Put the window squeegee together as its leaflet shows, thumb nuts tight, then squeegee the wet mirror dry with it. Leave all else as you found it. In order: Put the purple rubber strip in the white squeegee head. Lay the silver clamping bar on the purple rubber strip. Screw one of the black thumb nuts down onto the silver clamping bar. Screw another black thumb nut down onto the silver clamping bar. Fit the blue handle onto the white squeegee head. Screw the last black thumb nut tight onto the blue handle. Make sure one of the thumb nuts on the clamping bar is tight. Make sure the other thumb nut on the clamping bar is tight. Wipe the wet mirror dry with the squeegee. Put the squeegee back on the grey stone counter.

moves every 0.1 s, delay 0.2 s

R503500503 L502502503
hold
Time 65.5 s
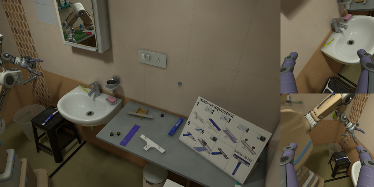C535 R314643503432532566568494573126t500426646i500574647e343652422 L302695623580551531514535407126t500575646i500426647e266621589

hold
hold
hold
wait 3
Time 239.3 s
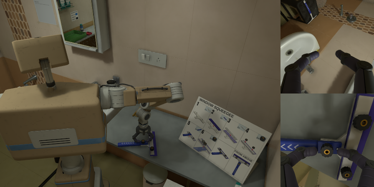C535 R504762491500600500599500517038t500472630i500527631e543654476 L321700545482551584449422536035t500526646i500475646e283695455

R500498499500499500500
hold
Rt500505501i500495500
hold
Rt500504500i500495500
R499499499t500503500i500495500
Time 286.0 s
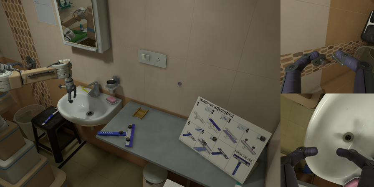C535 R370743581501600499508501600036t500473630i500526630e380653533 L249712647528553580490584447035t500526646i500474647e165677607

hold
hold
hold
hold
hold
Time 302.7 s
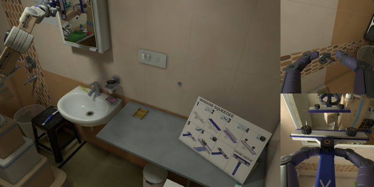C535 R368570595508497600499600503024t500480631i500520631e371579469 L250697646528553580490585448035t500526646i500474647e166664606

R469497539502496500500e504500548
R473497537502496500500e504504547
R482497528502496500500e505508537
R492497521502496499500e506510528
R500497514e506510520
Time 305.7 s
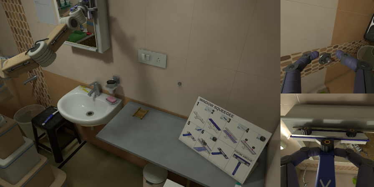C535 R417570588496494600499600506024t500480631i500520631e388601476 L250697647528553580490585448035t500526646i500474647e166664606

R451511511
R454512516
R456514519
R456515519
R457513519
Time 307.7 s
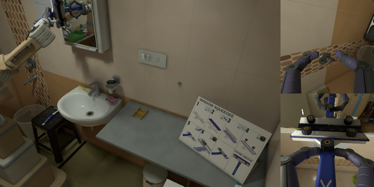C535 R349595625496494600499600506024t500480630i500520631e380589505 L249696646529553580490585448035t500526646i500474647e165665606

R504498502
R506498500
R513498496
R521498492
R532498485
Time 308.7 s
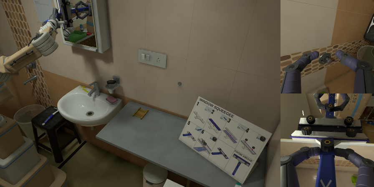C535 R365595616495494600499600506024t500480630i500520631e387596493 L250697646529553580490585448035t500526646i500474647e166665606

R543498478
R543498479
R543499479
R543499479
R542499479
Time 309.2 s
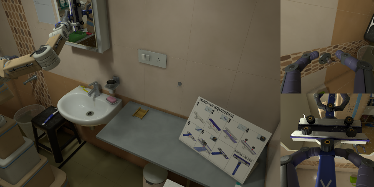C535 R388595604495494600499600506024t500480630i500520631e391607479 L250697646529553580490585448035t500526646i500474647e166665606

R543498479
R542498479
R541499480
R531499485
R518499490
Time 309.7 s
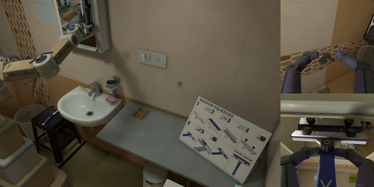C535 R410595592495494600499600506024t500480630i500520631e391614472 L250697646529553580490585448035t500526646i500474647e166665606

R496502493
R477505494
R462508498
R454509504
R451512511
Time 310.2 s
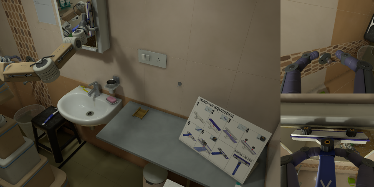C535 R415597587496494600498600506024t500480631i500520631e391618468 L250697647528553580490584447035t500526646i500474647e166665606

R454513516
R457514518
R456514519e503488516
R457513519
R456513520
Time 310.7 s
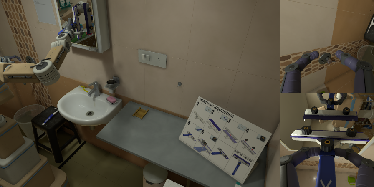C535 R391605594497494600499600506024t500480631i500520631e391618468 L250697646528553580490585448035t500526646i500474647e166665606

R458513521
R459513523
R459513524
R461513524
R463513526
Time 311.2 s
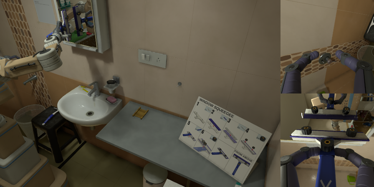C535 R368613606497494600499600506024t500480631i500520631e392608484 L250697646528553580490585448035t500526646i500474647e166664606

R467512526t500520485i500470481
R476508523e490500539
R488504519
R498501514
R504499510
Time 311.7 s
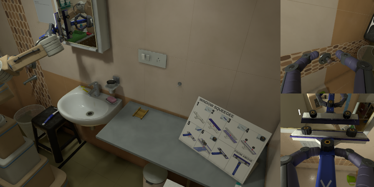C535 R350620621497494600499600506024t500480630i500520631e387603508 L250697647528553580490585448035t500526646i500474647e166665606

R506498504
R507498501
R513498497
R522498492
R531498486e507500477
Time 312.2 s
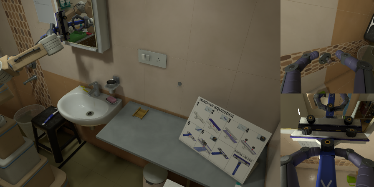C535 R350621625496494600499600506024t500480630i500520631e386603512 L249697646529553580490585448035t500526646i500474647e166665605

R540498481e508501470
R543498479
R544499478
R544498479
R544498478
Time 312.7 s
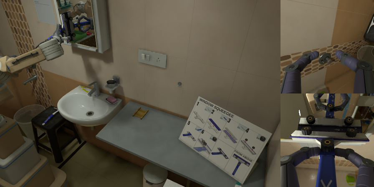C535 R366621616495494600498600506024t500480630i500520631e390606497 L249697646529553580490585448035t500526646i500474647e166665606

R544498479
R543498479
R544498478
R543499479
R543499479
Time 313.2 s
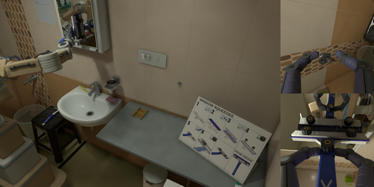C535 R388621604495494600499600506024t500480630i500520631e393614479 L250697646529553580490585448035t500526646i500474647e166665606

R543499479
R543498479
R541498480
R532498485
R520498491
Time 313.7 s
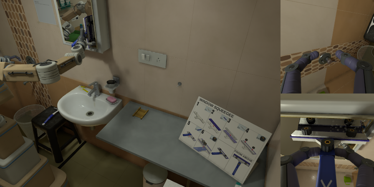C535 R410621592494494600499600506024t500480630i500520631e392621470 L250697646529553580490585448035t500526646i500474647e166665606

R510498497
hold
hold
hold
R500500492
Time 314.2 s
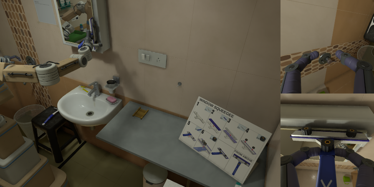C535 R419621588494494600499600506024t500480630i500520631e392622469 L249697646529553580490585448035t500526646i500474647e166665606

R496502482500504500500
R491507472498507497500e490544470
R487512466495510492500
R490522462493512490500
R494529464493511490500
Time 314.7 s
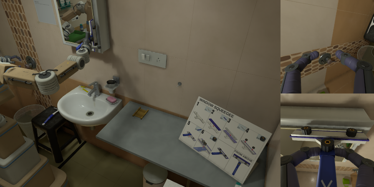C535 R418623582499495600500600505023t500480630i500520631e390633461 L250697647528553580490585448035t500526646i500474647e166664606

R499535468492511491500
R502538471491511491500
R505539473491510491500
R506541474491510491500
R507542476490510491500
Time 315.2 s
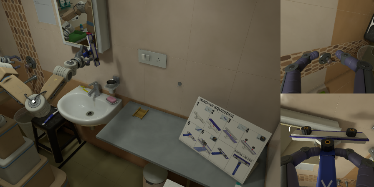C535 R418641563522508597518598488023t500480630i500520631e377655448 L250697646528553580490585448035t500526646i500474647e166664606

R508541478490509491500
R509541480489509492500
R509542481489509492500
R510543481489509492500
R511542482489509493500e488510498
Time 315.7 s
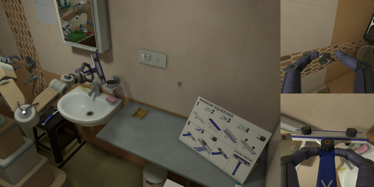C535 R423665550542521588530589465023t500480630i500520631e366664441 L250697646528553580490585448035t500526646i500474647e166664606

R511544483488509493500
R511544483487509492500
R511543484487509493500
R511542486487508494500e500506505
R511543488487508494500e518487502
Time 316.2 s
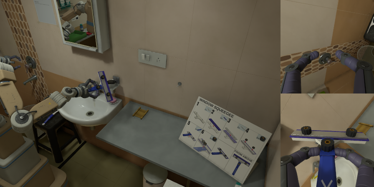C535 R431691540560532574534573441023t500480630i500520631e358671440 L250697646528553580490585448035t500526646i500474647e166664606

R512544487487508494500e533475506
R512545486486508494500e537478516
R512545487486508495500e532489525
R512544488486508496500e525500530
R512544488485507496500e517509533
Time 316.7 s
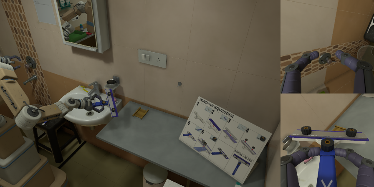C535 R439717532573541554530552420023t500480630i500520631e368666445 L250697646528553580490585448035t500526646i500474647e166665605

R511545489485507496500e510516535
R510546490485507497500e504522537
R508544493485507498500e498525538
R505543495484507499500e494526541
R502536497484507499500e493522541
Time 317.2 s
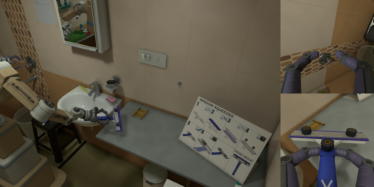C535 R446743525583546531521526406023t500480630i500520631e376672462 L250697646528553580490585448035t500526646i500474647e166665606

R499527499485506499500e493517537
R498518500491504500500e494512527
R497513500e494508517
R497509500i500469479e496505512
R497506500e497503509
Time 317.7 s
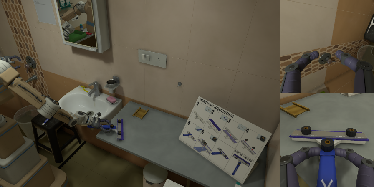C535 R449761524587549510511500401023t500480630i500520631e372682482 L250697646528553580490585448035t500526646i500474647e166665606

R499503500e499502505
Re500501503
hold
hold
hold
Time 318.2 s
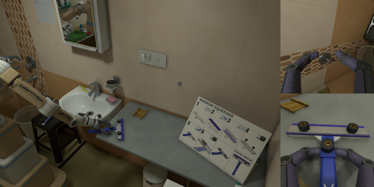C535 R449764524586549510511501401023t500480630i500520631e371684485 L250697646528553580490585448035t500526646i500474647e166665606

Rt500513492i500477488
Rt500503498i500494498
Rt500498500i500501500
Rt500496500i500504500
Rt500493500i500507500
Rt500487501i500513499
Rt500491501i500509499
Ri500505499
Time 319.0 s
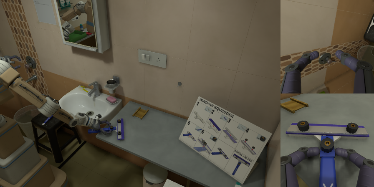C535 R449764524586550510511500401031t500476630i500524632e371684485 L250697646528553580490585448035t500526646i500474647e166665606

R499495499t500500499
R498487499i500499500
R496478499e517482486
R492472499e522473484
R488467498e523470484
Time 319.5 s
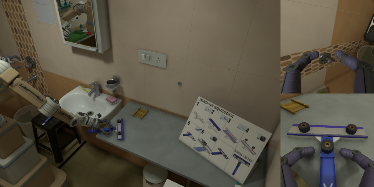C535 R449762524586550509511500401048t500467630i500532631e372682483 L250697646528553580490585448035t500526646i500474647e166665606

R485466498e521469486
R483466498e518469490
R482467498e515470493
R481467498e513472495
R480468498e511474497
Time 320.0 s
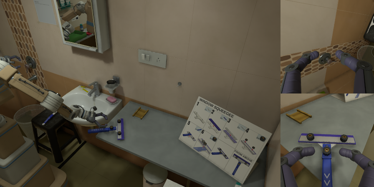C535 R442746523586550510511500401047t500468630i500531631e384666475 L250697646528553580490585448035t500526646i500474647e166665606

R482472497e509479499
R489483498
hold
hold
hold
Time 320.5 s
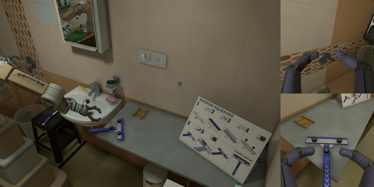C535 R434732522586550510511500401047t500468630i500531631e389654473 L250697646528553580490585448035t500526646i500474647e166665605

hold
hold
hold
hold
hold
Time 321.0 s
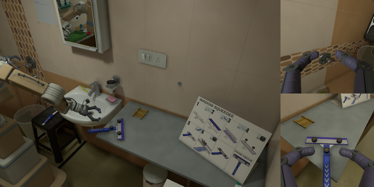C535 R434732522586550509511500401047t500468630i500531631e389654473 L250697646528553580490585448035t500526646i500474647e166665605

hold
hold
hold
hold
hold
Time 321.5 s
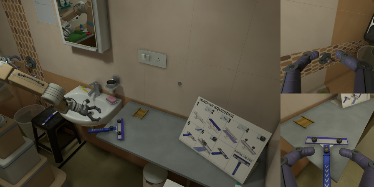C535 R434732522586550509511500401047t500468630i500531631e389654473 L250697646528553580490585448035t500526646i500474647e166665605

done
